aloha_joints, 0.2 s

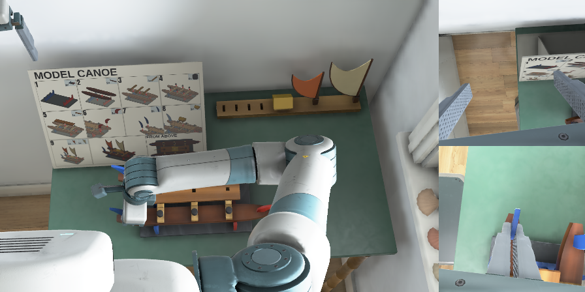R joints 45 26 -89 115 44 -73 5, 396 7 97, 3 27 -96, 99 -10 0, 5. L joints 74 30 -67 78 73 -101 44, 711 218 359, 0 0 -100, 0 -100 0, 128. Torso joints 901. Base. Camera -23 -158 1362, 41 -6 -91, -15 -99 0
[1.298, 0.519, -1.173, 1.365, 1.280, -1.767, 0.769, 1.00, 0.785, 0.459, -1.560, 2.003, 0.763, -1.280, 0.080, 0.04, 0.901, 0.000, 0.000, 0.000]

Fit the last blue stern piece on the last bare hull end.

[1.298, 0.520, -1.173, 1.366, 1.280, -1.767, 0.769, 1.00, 0.786, 0.457, -1.560, 2.002, 0.765, -1.281, 0.080, 0.14, 0.901, 0.000, 0.000, 0.000]
